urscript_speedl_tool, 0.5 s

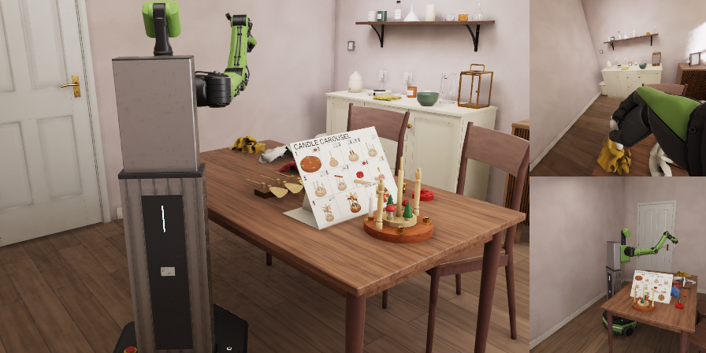R -117 152 2466, -42 74 52, 75 -3 66, 7, tips 15 34 124, 24 57 126, 7 56 125, -10 44 55. Base. Camera 672, -1 30 95, 100 2 0

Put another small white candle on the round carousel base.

speedl(in_tool([-0.002, 0.002, -0.002, 0.00, 0.00, 0.00]), a=5)
rq_move(255)
set_thumb([0.000, 0.000, 0.000])
set_index([-0.002, -0.002, -0.001])
set_middle([-0.001, 0.002, 0.002])
set_ring([0.000, 0.000, 0.000])
set_base([-0.117, 0.008, -0.274])
